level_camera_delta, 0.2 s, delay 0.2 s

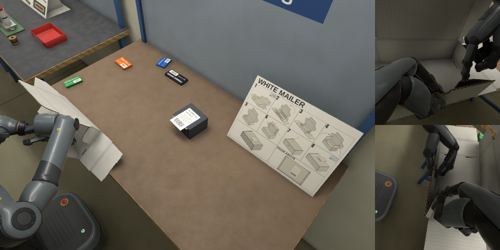R -486 892 576, 19 94 -29, -34 34 88, 0, tips 36 77 94, 30 110 121, 6 41 64, -13 38 59. L -578 934 666, 64 68 -35, -69 32 -65, 0, tips 17 -35 123, 24 -48 124, 6 -51 124, -13 -52 118. Base. Camera 1811, 0 78 63, 100 0 0

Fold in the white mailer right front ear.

R537502493529486498500t500500500i500501499m500500500r500500500 L501500500500501500500t507465483i498524485m500502499r500502499 B500500500
